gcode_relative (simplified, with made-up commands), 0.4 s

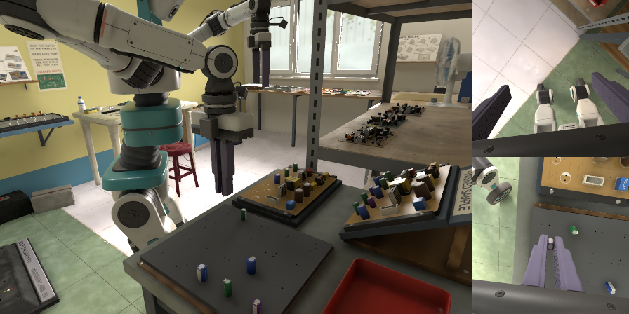R 227 -479 946, -1 -1 -100, 66 -75 0, 11. L 439 39 1119, 0 0 -100, 0 -100 0, 128. Base. Camera 170 -1041 1217, 14 93 -34, 99 -16 -4

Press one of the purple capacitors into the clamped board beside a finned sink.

T1 G91 G1 X88.1 Y68.1 Z-1.1 A0.0 B0.0 C0.0 S0.2
